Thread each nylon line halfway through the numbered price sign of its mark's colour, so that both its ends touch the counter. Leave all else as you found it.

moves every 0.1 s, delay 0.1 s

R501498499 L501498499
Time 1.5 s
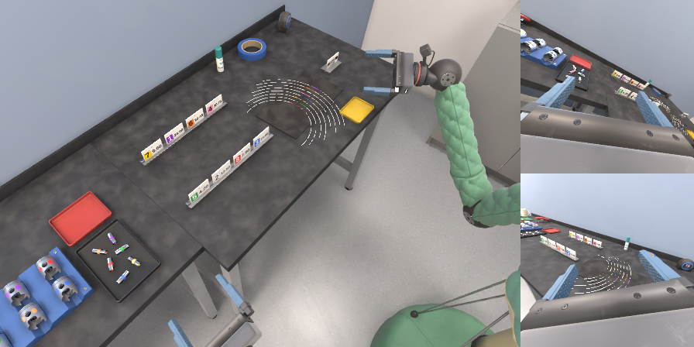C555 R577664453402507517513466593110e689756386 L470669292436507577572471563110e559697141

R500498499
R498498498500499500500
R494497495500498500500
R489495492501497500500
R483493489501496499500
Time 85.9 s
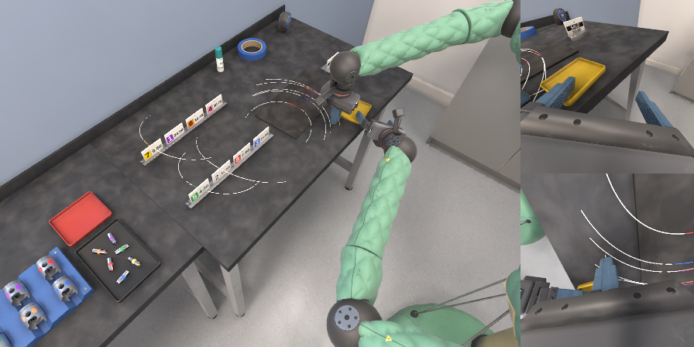C555 R561709444502600502422501563000e681632471 L596711451493536593595531495110e551695283

hold
L503517501
hold
R499498498
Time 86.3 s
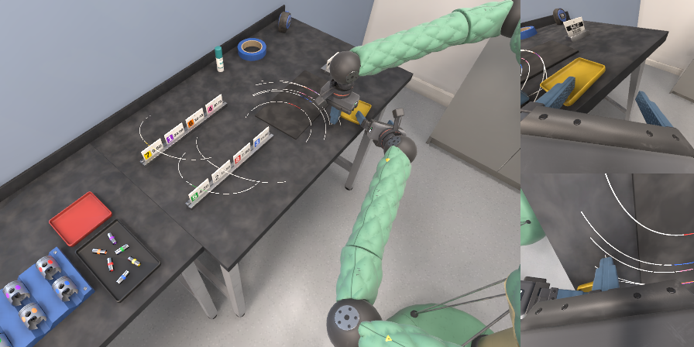C555 R561708444502600502422501563000e681632471 L596711451493536593595531495110e551695283

R499497498
R499496498500501501500
R498496498500502501500
R498496498500502501500
R497497497499502501500
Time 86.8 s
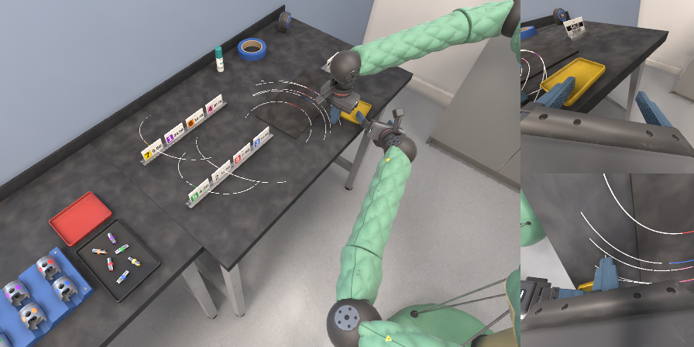C555 R561708444502600502424500565000e681632471 L596711451493536593595531495110e551695283

R497498497499503501500
R496498497499503501500
R496498496500503501500
R496498496500503501500
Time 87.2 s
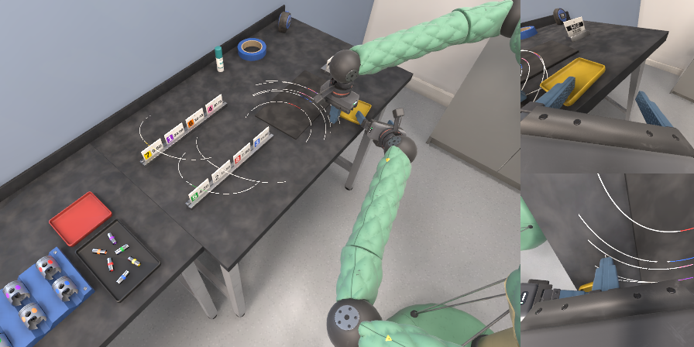C555 R560708444502600502426500568000e680632471 L596711451493536593595531495110e551695283

R496498496
R495498496499502501500
R495498495499503501500
R495498495499503501500
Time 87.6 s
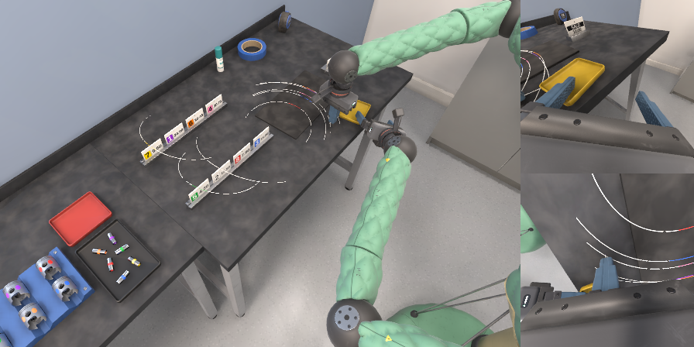C555 R560708444502600502429500571000e679632471 L596711450492536593595532496110e551695283

R496498496499503501500
R501499500500500501500
R502498500
R502498500499500501500
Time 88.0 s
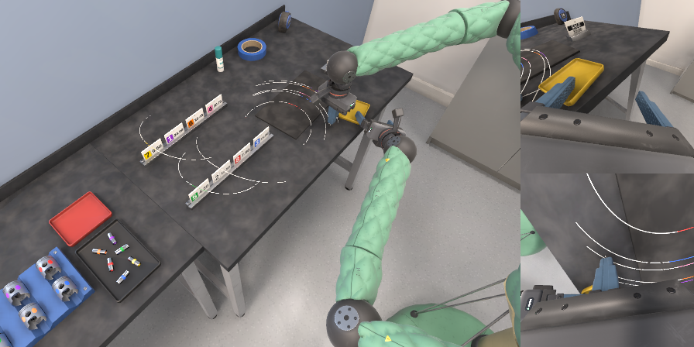C555 R559708443502600502430500571000e679632471 L596711450493536593595531496110e551695283

hold
R501499500 L504517501
hold
R501499499
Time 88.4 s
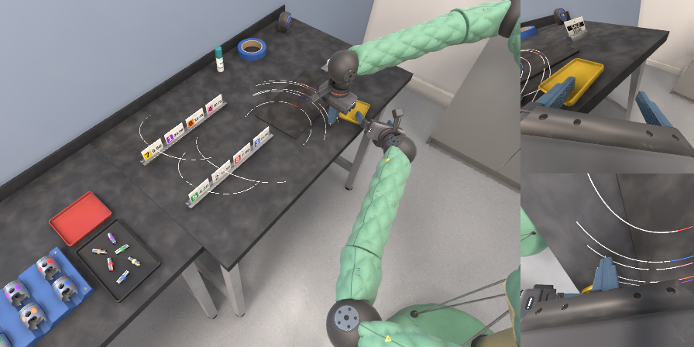C555 R559707443502600501430500572000e680632471 L596711450493536593595531495110e551695283

R500498499
R500498499500501501500
R499498499
R499498499
R498498499 L504517501
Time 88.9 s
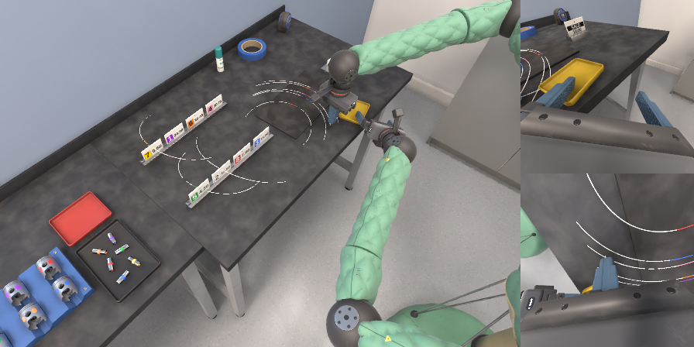C555 R559707443501600501431500572000e680632471 L596711451493536593595531495110e551695283

R497498498
R497498498
R497498498
R496497497
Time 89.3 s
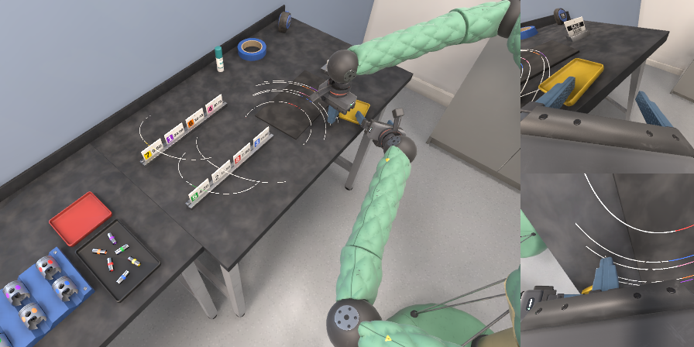C555 R559707444501600501431500572000e679632471 L596711451492536593595532496110e551695283

R496497497 L505517501
R496497497
R496497497
hold
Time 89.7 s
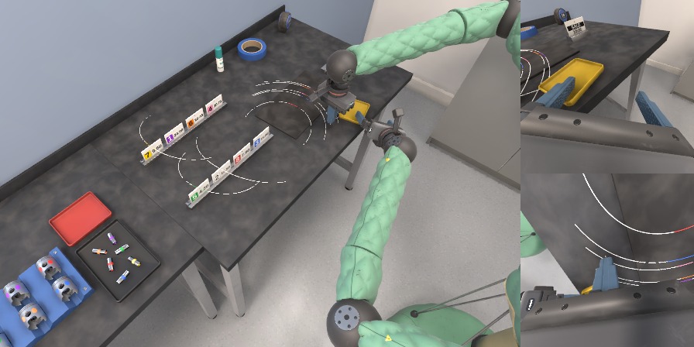C555 R558707444502600502431500572000e678632471 L596711451492536593595532496110e551695283

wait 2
R496497497499501502500
hold
R495497498499502501500 L504517501
R495497498500503501500
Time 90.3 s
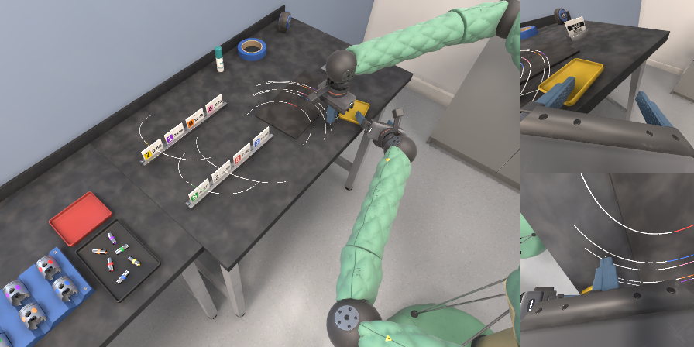C555 R558707444502600502432500573000e677633471 L596711451492536593595532496110e551695283

R495497498500504502500
R495497499499504502500 L505517501
R495497499499504502500
R495498499499503502500
